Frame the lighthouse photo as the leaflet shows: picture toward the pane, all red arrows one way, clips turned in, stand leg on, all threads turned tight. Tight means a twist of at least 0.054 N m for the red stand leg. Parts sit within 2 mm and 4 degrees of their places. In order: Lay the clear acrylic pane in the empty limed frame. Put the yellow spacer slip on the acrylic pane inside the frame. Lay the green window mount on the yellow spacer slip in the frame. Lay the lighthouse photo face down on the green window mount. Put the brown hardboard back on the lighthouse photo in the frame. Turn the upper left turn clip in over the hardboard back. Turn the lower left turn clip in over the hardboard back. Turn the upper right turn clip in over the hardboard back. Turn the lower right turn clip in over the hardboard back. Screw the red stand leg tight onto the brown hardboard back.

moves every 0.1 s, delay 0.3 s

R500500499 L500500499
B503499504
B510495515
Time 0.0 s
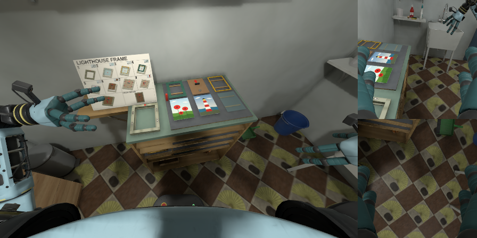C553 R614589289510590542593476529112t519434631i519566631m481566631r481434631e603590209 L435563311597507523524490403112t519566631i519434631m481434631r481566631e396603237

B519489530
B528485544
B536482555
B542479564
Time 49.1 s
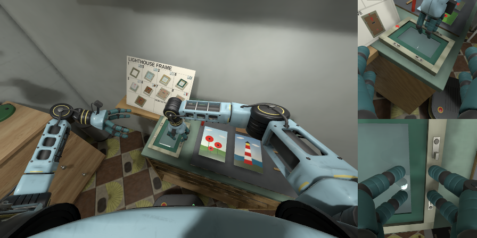C553 R499640328511599498594489467030t519476631i519523631m481522631r481477631e563571302 L438611330589544512521484403112t519566631i519434631m481434631r481566631e394599248

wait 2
R502493501t500488500i500512500m500511500r500488500
R505486504501500503500t500476500i500523500m500523500r500476500
R511474509503500510500t500466500i500534500m500534500r500466500
R520466511505500520500t500467496i500538495m500538495r500462495
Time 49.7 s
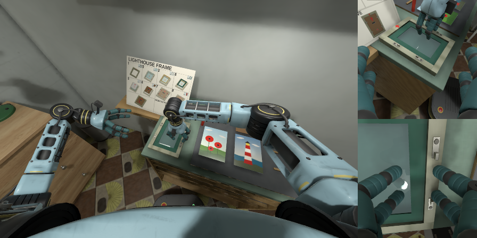C553 R499640328511599498594489467037t519474631i519527631m481527631r481474631e563571302 L438611330589544512521484403112t519566631i519434631m481434631r481566631e394599248

R531463510509500532500t500470492i500533492m500533492r500468492
R539464507512500541500r500479492
R546469501514500548500t500490495
R552474497515499549500
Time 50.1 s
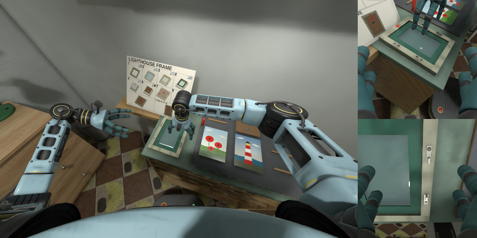C553 R503632331496600502594505467110t519436630i519563630m481563630r481437630e572568301 L438611330589543512521484403112t519566631i519434631m481434631r481566631e394599247

R560479493514500544500
R568483491512500536500
R574488488508501523500
R578493484
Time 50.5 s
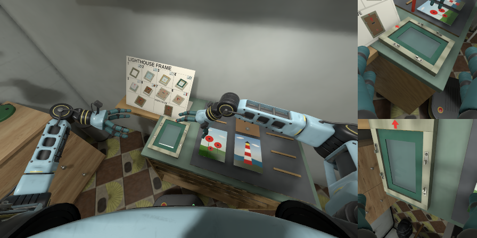C553 R516621332444581516577558473112t519422624i519578624m481578624r481422624e605569282 L438611330589544512521484403112t519566631i519434631m481434631r481566631e393599248

R578500479500500499500
R575505475496499488500
R567510472491498473500
R561515471487498461500
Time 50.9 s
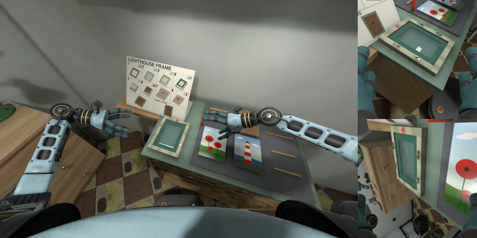C553 R541617327426563524559578479112t519422624i519578624m481578624r481422624e622561255 L438611330589544512521484403112t519566631i519434631m481434631r481566631e393599248

R556521471485499452500
R553526471485500451500
R547529472488501457500
R539531472491501467500
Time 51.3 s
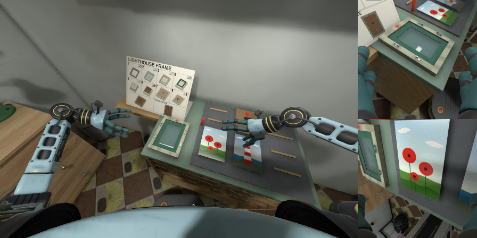C553 R565621318449585515581553474112t519422624i519578624m481578624r481422624e625551244 L438611330589544512521484403112t519566631i519434631m481434631r481566631e393600248

R527527476494500479500
R517520482
R508511489498500495500
R503505495
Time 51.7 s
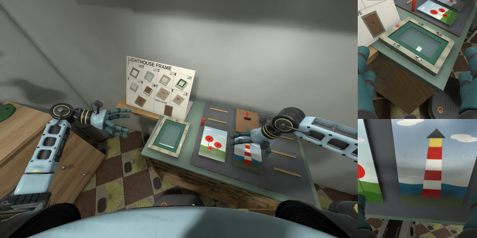C553 R581631308493600502595507469112t519422624i519578624m481578624r481422624e625552245 L438611330589544512521484403112t519566631i519434631m481434631r481566631e394599248

hold
hold
hold
hold
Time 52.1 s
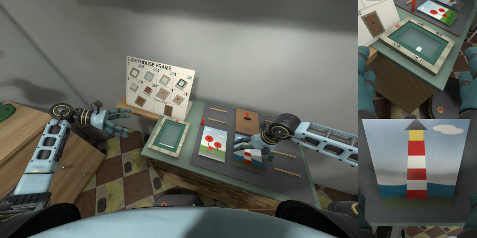C553 R584635304500600500595500469112t519422624i519578624m481578624r481422624e625553245 L438611330589544512521484403112t519566631i519434631m481434631r481566631e393600248

hold
hold
R499500499
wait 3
R500505499
R499511499501500500500
R499517500
R500518500
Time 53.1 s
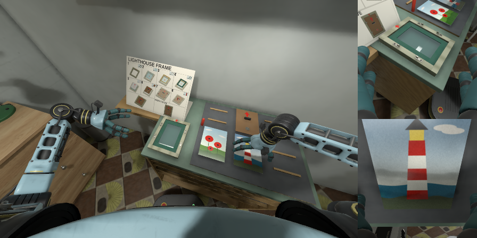C553 R584636304500600500595500469112t519422624i519578624m481578624r481422624e625553246 L438611330589544512521484403112t519566631i519434631m481434631r481566631e394599248

R500517499
R500514499
hold
hold
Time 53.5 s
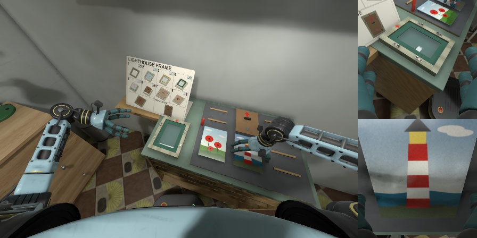C553 R584641305500600500595500469112t519422624i519578624m481578624r481422624e624555247 L438611330589544512521484403112t519566631i519434631m481434631r481566631e394599248

hold
Rt500505504i500492505m500493505r500506504
Rt500511507i500487507m500487507r500512507
R500500499t500512507i500493504m500492505r500512507
Rt500506504i500494504m500493504r500505503
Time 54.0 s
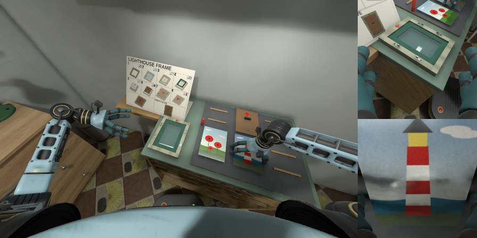C553 R584644305500600500595500469112t519422624i519578624m481578624r481422624e624557248 L438611330589544512521484403112t519566631i519434631m481434631r481566631e394599248

Rt500503501i500494502m500494502r500503501
Rt500505502i500488505m500487505r500507503
Ri500488504m500488504
Rt500506502i500490504r500508503
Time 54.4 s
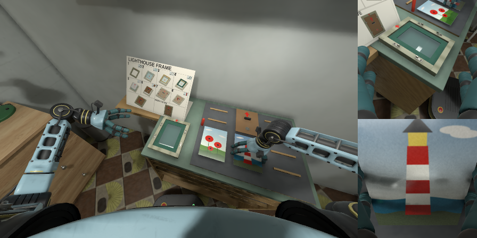C553 R584644305500600501595500469112t519429629i519573628m481573628r481428628e624557248 L438611330589544512521484403112t519566631i519434631m481434631r481566631e394600248

Rm500490504
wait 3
Lt500502499i500498499m500498499r500502499
Lt500509496i500491496m500491496r500509496
Lt500519489i500481489m500481489r500519489
Lt500524484i500476484m500476484r500524484
Lt500520486i500479485m500479485r500521485
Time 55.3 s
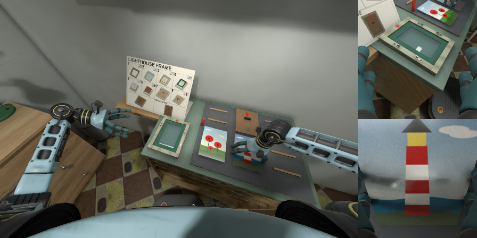C553 R584644305500600500595500469112t519429628i519571628m481571628r481428628e624557248 L438611330589544512521484403112t519567631i519433631m481433631r481567631e394600248

hold
hold
hold
hold
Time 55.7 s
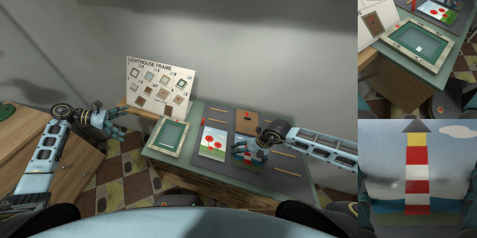C553 R584644305500600500595500469112t519429628i519571628m481571628r481428628e624557248 L438611330589544512521484403112t519593615i519409616m481409616r481591616e394600248

R499496499 L506499499498500499500t500486508i500513508m500513508r500487508
R497488500500500501500 L514499500494500499500t500486509
R493474501501500504500 L528499500487499497500i500513508m500513508r500487508
R488462503502499507500 L539499501479499494500t500499501i500504503m500504503r500496503
R479453506503499512500 L547499501473498492500t500489506i500518509m500518509r500482509
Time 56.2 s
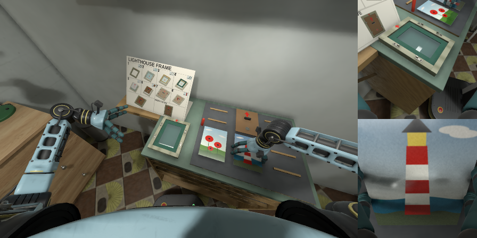C553 R584644305500600500595500469112t519429628i519571628m481571628r481428628e624557248 L438611330589543512521484404112t519592615i519408615m481408615r481592615e394600248

R471450508504499518500 L550498501470498492500t500496503i500507504m500507504r500493504
R463452511506498525500 L551499501469498492500t500484507i500523509m500523509r500477509
R458457512507497531500 L551499501468498491500t500503498i500494497m500494497r500506497
R453465513508497536500 L551499501468498491500
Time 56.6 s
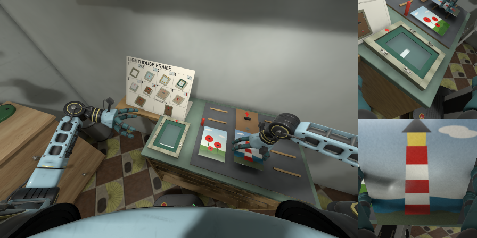C553 R580633306493600502595507470112t519429628i519571629m481571629r481428628e625552245 L450611331592540504520462410112t519580622i519421623m481421623r481579623e397601253

R450470515509497538500 L551499501468498491500e529510518
R449476516509497540500 L551499501468498491500e531510516
R448481517509497540500 L552499501468498491500e532510513
R448487517510497540500 L553500501468498491500
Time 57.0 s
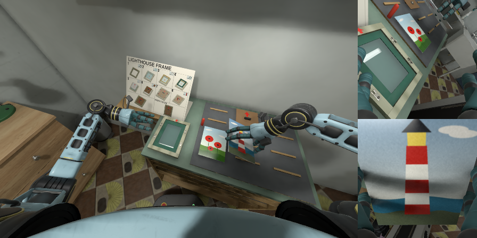C553 R565617310461592509588540474112t519429628i519571629m481571629r481428628e625548242 L468610331595530492517429431112t519575625i519427627m481427627r481573627e404603260

R447491517510498540500 L553499501469498492500
R446495517510498540500 L552499500471498492500
R445498518509499539500e485547533 L549498500474498493500
R446501517509499536500 L539499499481498495500
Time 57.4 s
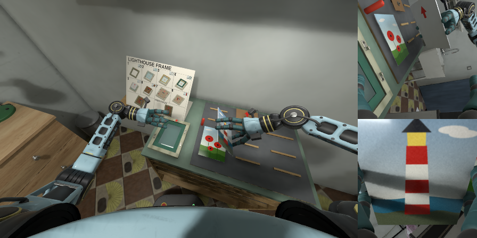C553 R546610316424563514561578484112t519429628i519571629m481571629r481428628e625551245 L486610332598515485509407464112t519578623i519422624m481422624r481578624e415607265

R450504515508499531500 L527499499488499497500
R460505511505500521500 L514499499
R472504507503500513500
R484503503
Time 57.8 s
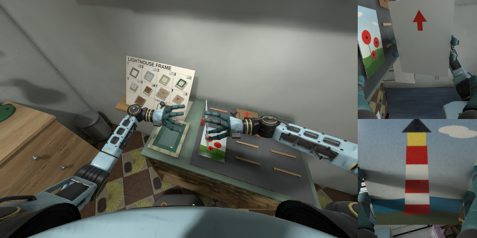C553 R527608322404521516520598495112t519429628i519571629m481571629r481428628e620566255 L504609332599502484501400495112t519578623i519421624m481421624r481578624e425608268

hold
hold
hold
L505499498500499500500
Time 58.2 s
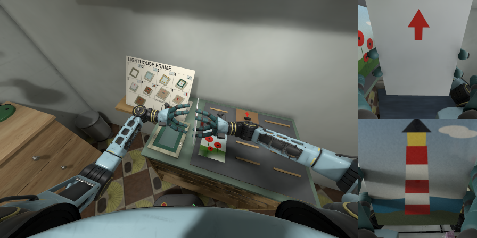C553 R516609325401500515500600500112t519429628i519571629m481571629r481428628e614579261 L508609332599500484500400500112t519578623i519421624m481421624r481578624e427609268

L511499498
L516499497499499499500
Rt500507503m500491503 L517499497
L515499497
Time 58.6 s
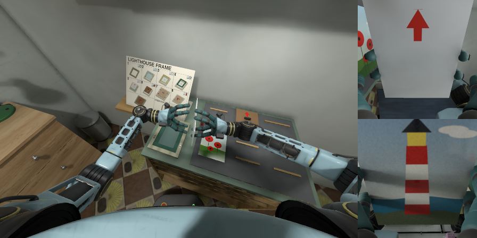C553 R516609326401500516500600500112t519429628i519571629m481571629r481428628e613579261 L508609332599500485500400500112t519578623i519421624m481421624r481578624e427609268

L512499497
L508499497
hold
hold
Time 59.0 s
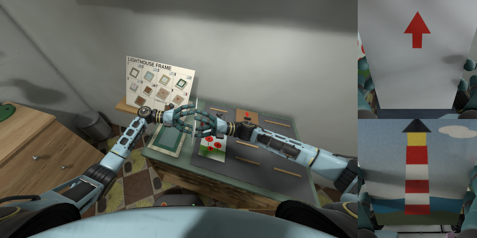C553 R516609326401500516500600500112t519429628i519571629m481571628r481428628e613579261 L514609331599499485500400501112t519578623i519421624m481421624r481578624e430609268

Lt500495503i500507504m500507504r500493504
Lt500489507i500513507m500513507r500487507
Lt500489507i500512507m500512507r500488507
Lt500498501i500501500m500501500r500499500
